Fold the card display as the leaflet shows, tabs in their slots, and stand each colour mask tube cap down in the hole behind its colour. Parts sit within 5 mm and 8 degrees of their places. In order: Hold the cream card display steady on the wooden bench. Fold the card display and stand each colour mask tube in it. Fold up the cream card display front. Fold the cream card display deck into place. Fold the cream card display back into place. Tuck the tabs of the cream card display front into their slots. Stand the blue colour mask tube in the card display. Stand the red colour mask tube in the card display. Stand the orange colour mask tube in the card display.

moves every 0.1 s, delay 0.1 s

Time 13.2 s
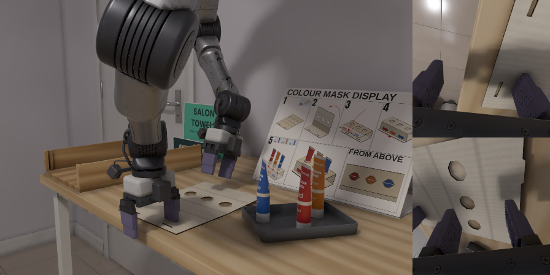C510 R506566497476594475565534568060e497471567 L473580443502600502570497572094e484491373

R477469477499500501460e482496499
R480483480500500500460
R485493484503500497500
R488499487505500495500
R492500492507500493460
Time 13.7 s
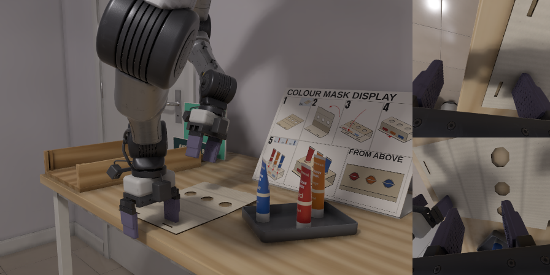C510 R496555486477595477566532568047e490469566 L473580443502600502570497572094e484491374

R496500496508499492460
R498499499508499492466
R500499501506500494500
hold
R501500502502500499500
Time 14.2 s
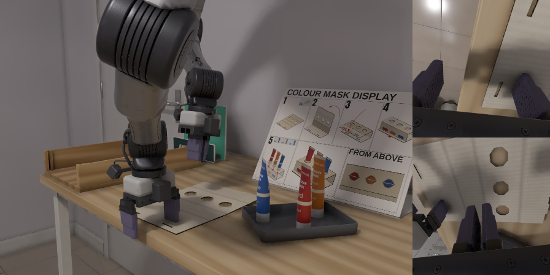C510 R494555485489599488568517571002e483472561 L473580443502600502570497571094e484491374

hold
hold
hold
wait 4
R506505508499500500540
R513511514499500501540
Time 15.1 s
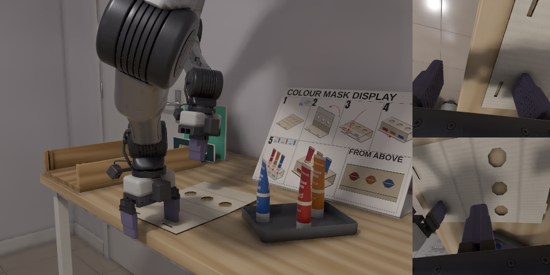C510 R494555485489599489568516572000e483472561 L473580443502600502570497571094e484491374

R520517521499500501540
R521519522498500501540
R522520525498500501540
R522520524499500502540
R520522520499500502534
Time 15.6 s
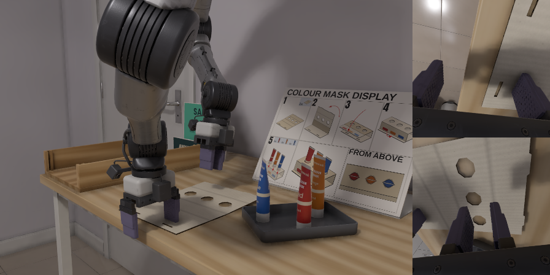C510 R503563494487598486568519571025e490471565 L473580443502600502570497572094e484491374

R516524517
R510525511
R505525505
R501520501e499510490
R499513500
